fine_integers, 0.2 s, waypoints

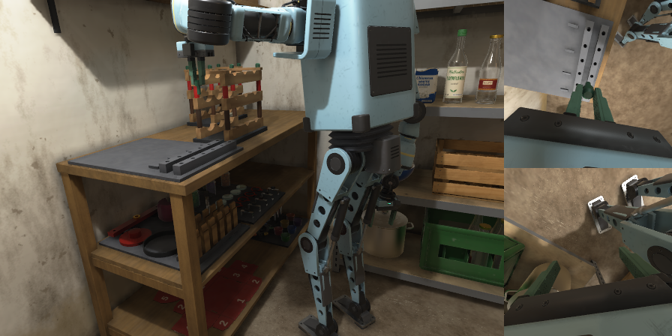R -26 -262 432, 6 13 -99, 31 94 14, 110. L 233 470 1112, 1 0 -100, -91 -42 -1, 20. Base. Camera -734 999 1172, 76 -57 -32, -61 -79 -4
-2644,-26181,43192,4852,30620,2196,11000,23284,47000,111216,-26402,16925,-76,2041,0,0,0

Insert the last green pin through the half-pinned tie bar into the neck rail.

-2626,-26174,43192,4854,30618,2199,11000,25660,43594,114893,-26431,16948,-95,141,11,-5,2
